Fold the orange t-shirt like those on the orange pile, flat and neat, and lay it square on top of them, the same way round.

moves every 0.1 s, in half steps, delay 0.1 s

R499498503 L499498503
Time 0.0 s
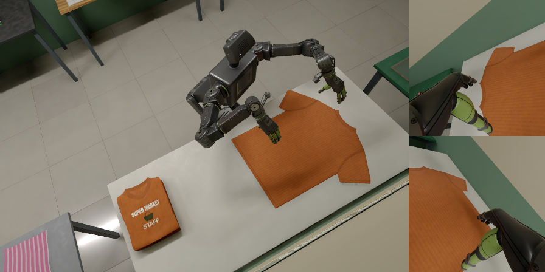C562 R548805405500600500576500435096t515488623i521606624m504606625r487607622l472604602e466791396 L639808456500600501424499565096t515512623i521394624m504394625r487393622l472396602e625798539

R491498492500504500500
R475500473500510500500
R463504459500514500500
R458504455500514500500
R454504453500516500500
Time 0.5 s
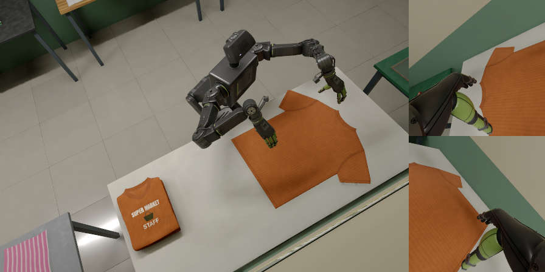C562 R541806397500600501570500429096t515488623i521606624m504606625r487607622l472604602e459794397 L639808456500600501424499565096t515512623i521394624m504394625r487393622l472396602e625798539

R453504451498518501500
R452504449498518501500
R450504446498518501500
R446504443500520500500
R445504442500522500500
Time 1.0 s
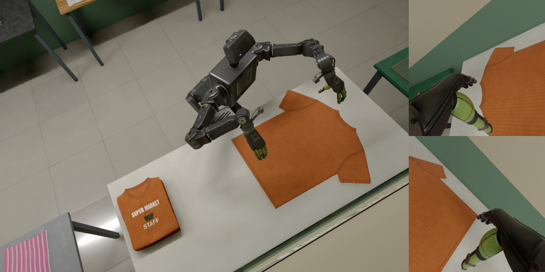C562 R528807382500600500557500418096t515488623i521606624m504606625r487607622l472604602e449799399 L639808456500600501424499565096t515512623i521394624m504394625r487393622l472396602e625798539

R445502442498522501500
R443502441498522501500
R442504439498524501500
R442504439498526501500
R442502439498526501500
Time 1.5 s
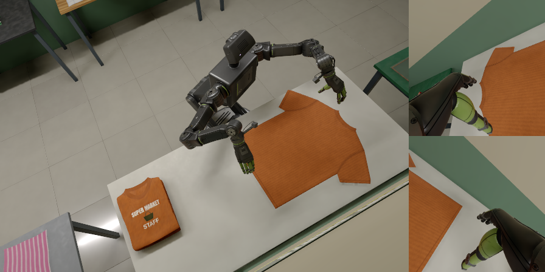C562 R513809365500600500537500407096t515488623i521606624m504606625r487607622l472604602e442803401 L638808456500600501424499565096t515512623i521394624m504394625r487393622l472396602e625798539

R443500441500526500500
R441500442500526500500
R442500444498526501500
R443500445498528501500
R446498446498528501500
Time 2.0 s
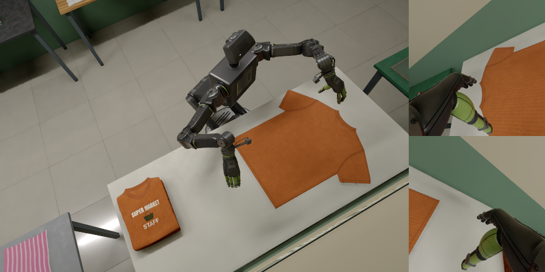C562 R497810349500600501513501401096t515488623i521606624m504606625r487607622l472604602e439805403 L638808456500600501424499565096t515512623i521394624m504394625r487393622l472396602e625798539

R445496449498528501500
R442496455498528501500e494494506
R437496463498530501500
R429494469498530501500
R423496475498530501500
